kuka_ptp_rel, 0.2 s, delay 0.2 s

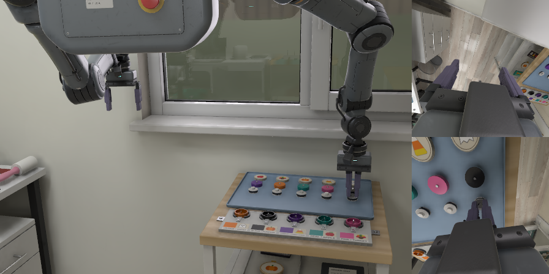R joints 56 51 -107 56 -42 4 110, 428 -511 31, 0 0 -100, -17 -98 0, 12. L joints 34 -5 11 73 -32 -109 25, 599 229 264, 0 0 -100, 0 -100 0, 94. Torso joints 700. Base. Camera -943 -260 586, 95 13 -27, 12 -99 -4

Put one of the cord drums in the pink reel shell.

R: PTP_REL {A1 0.56, A2 6.04, A3 -1.68, A4 10.58, A5 1.78, A6 -4.38, A7 1.86}
R: GRIP(1.6)
L: PTP_REL {A1 0.09, A2 -0.02, A3 0.03, A4 0.02, A5 0.01, A6 -0.10, A7 -0.03}
